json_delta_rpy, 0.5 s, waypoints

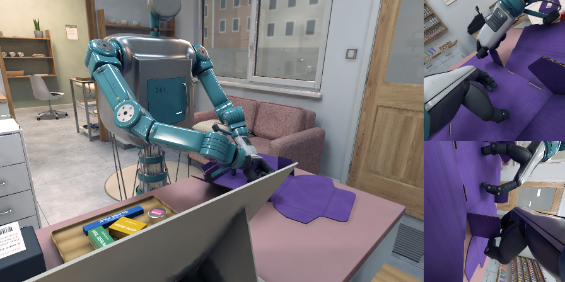R 679 -75 853, 71 22 -67, -22 97 8, 6, tips 18 32 107, 18 62 108, 7 43 74. L 531 -11 818, -1 -24 -97, -99 13 -2, 59, tips 15 -8 124, 22 -84 125, 5 -81 123. Base. Camera 1012 -741 1223, -62 72 -31, 76 65 2

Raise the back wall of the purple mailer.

{"right": {"position": {"x": 3.2, "y": -0.7, "z": -1.8}, "rotation": {"roll": -0.1, "pitch": 0.1, "yaw": -0.1}, "thumb": {"thumb_x": -0.8, "thumb_y": 0.4, "thumb_z": -0.1}, "index": {"index_x": -0.6, "index_y": -0.2, "index_z": 0.1}, "middle": {"middle_x": 0.0, "middle_y": 0.0, "middle_z": 0.1}}, "left": {"position": {"x": -3.0, "y": 1.4, "z": -15.9}, "rotation": {"roll": 0.3, "pitch": 1.1, "yaw": 0.2}, "grip": 0.65, "thumb": {"thumb_x": 0.5, "thumb_y": -2.1, "thumb_z": 0.0}, "index": {"index_x": 0.0, "index_y": -0.1, "index_z": 0.0}, "middle": {"middle_x": -1.6, "middle_y": -11.8, "middle_z": 4.3}}, "base": {"forward": 0.0, "left": -0.1, "turn_left": 0.0}}
